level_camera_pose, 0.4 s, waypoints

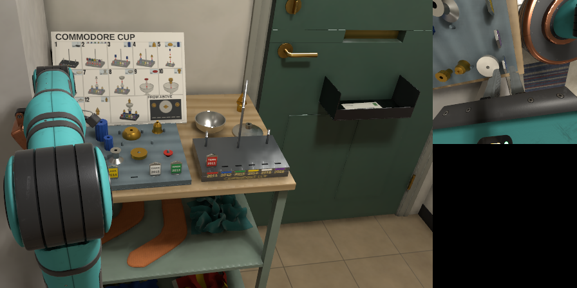R -332 723 926, 0 100 0, 22 0 -97, 19. Camera 1590, 5 57 82, 100 -8 0
R417681482500600500522500403019

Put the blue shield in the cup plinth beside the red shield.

R417691482
